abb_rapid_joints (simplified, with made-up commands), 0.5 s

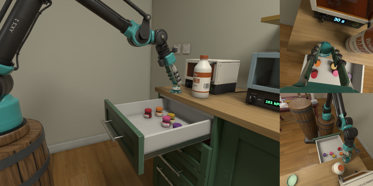R joints 78 31 119 2 60 -3, 378 -828 206, 12 -49 -87, -97 -25 0, 37. Camera -408 -456 349, 95 -20 -25, -21 -98 1
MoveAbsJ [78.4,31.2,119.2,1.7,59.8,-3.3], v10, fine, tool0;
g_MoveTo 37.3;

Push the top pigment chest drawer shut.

MoveAbsJ [78.5,31.4,119.5,1.7,59.9,-3.4], v10, fine, tool0;
g_MoveTo 57.4;
